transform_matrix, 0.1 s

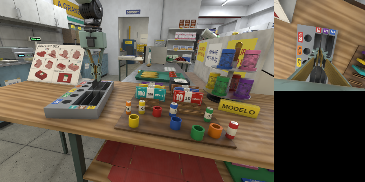R 831 -119 95, 0 0 -100, 21 -98 1, 3. Camera 189 -479 275, 92 17 -34, 20 -98 4
matrix: 0.977 0.211 0.004 0.831 0.211 -0.977 -0.005 -0.119 0.003 0.006 -1.000 0.095; gripper: 0.003

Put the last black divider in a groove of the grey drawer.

matrix: 0.977 0.212 0.003 0.831 0.212 -0.977 -0.005 -0.119 0.002 0.006 -1.000 0.093; gripper: 0.000
